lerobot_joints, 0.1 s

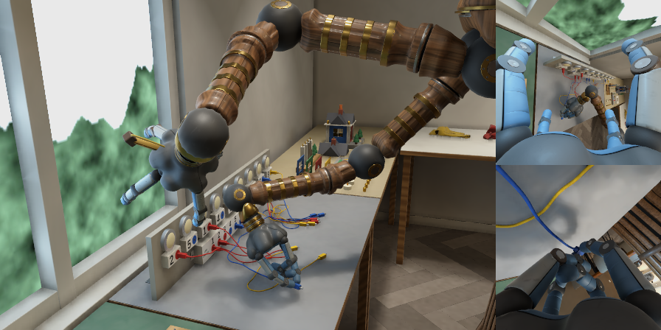R joints -19 39 -27 50 49 -110 -124, 524 169 55, -63 15 -76, -75 16 64, 0, tips 0 18 152, 18 -1 179, 0 -24 110, -9 1 175. L joints -5 103 112 104 -61 -114 57, 704 455 439, 61 -61 -51, 56 -13 82, 195, tips 0 110 179, 110 0 179, 0 -110 179, -110 0 179. Torso joints 424. Base. Camera 186 1275 747, 37 -88 -29, -93 -38 -3
{"right_j1.pos": -18.8, "right_j2.pos": 39.4, "right_j3.pos": -26.7, "right_j4.pos": 50.1, "right_j5.pos": 49.4, "right_j6.pos": -110.2, "right_j7.pos": -123.6, "right_grip.pos": 0, "right_thumb_x.pos": 0.0, "right_thumb_y.pos": 18.2, "right_thumb_z.pos": 152.0, "right_index_x.pos": 17.5, "right_index_y.pos": -0.6, "right_index_z.pos": 179.0, "right_middle_x.pos": 0.0, "right_middle_y.pos": -24.4, "right_middle_z.pos": 109.6, "right_ring_x.pos": -8.7, "right_ring_y.pos": 0.7, "right_ring_z.pos": 174.9, "left_j1.pos": -4.9, "left_j2.pos": 103.0, "left_j3.pos": 111.5, "left_j4.pos": 104.5, "left_j5.pos": -61.1, "left_j6.pos": -113.7, "left_j7.pos": 57.2, "left_grip.pos": 100, "left_thumb_x.pos": 0.0, "left_thumb_y.pos": 109.7, "left_thumb_z.pos": 178.8, "left_index_x.pos": 109.8, "left_index_y.pos": 0.0, "left_index_z.pos": 178.8, "left_middle_x.pos": 0.0, "left_middle_y.pos": -109.8, "left_middle_z.pos": 178.8, "left_ring_x.pos": -109.8, "left_ring_y.pos": 0.0, "left_ring_z.pos": 178.8, "t1.pos": 423.8, "forward.pos": 0.0, "left.pos": 0.0, "turn_left.pos": 0.0}

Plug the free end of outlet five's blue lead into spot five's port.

{"right_j1.pos": -18.4, "right_j2.pos": 39.0, "right_j3.pos": -26.4, "right_j4.pos": 51.3, "right_j5.pos": 49.4, "right_j6.pos": -110.5, "right_j7.pos": -122.5, "right_grip.pos": 0, "right_thumb_x.pos": 0.0, "right_thumb_y.pos": 22.6, "right_thumb_z.pos": 147.2, "right_index_x.pos": -2.6, "right_index_y.pos": 1.0, "right_index_z.pos": 166.5, "right_middle_x.pos": 0.0, "right_middle_y.pos": -26.2, "right_middle_z.pos": 113.7, "right_ring_x.pos": 6.2, "right_ring_y.pos": -0.3, "right_ring_z.pos": 165.1, "left_j1.pos": -4.9, "left_j2.pos": 103.0, "left_j3.pos": 111.5, "left_j4.pos": 104.5, "left_j5.pos": -61.1, "left_j6.pos": -113.7, "left_j7.pos": 57.2, "left_grip.pos": 100, "left_thumb_x.pos": 0.0, "left_thumb_y.pos": 109.7, "left_thumb_z.pos": 178.8, "left_index_x.pos": 109.8, "left_index_y.pos": 0.0, "left_index_z.pos": 178.8, "left_middle_x.pos": 0.0, "left_middle_y.pos": -109.8, "left_middle_z.pos": 178.8, "left_ring_x.pos": -109.8, "left_ring_y.pos": 0.0, "left_ring_z.pos": 178.8, "t1.pos": 423.8, "forward.pos": 0.0, "left.pos": 0.0, "turn_left.pos": 0.0}
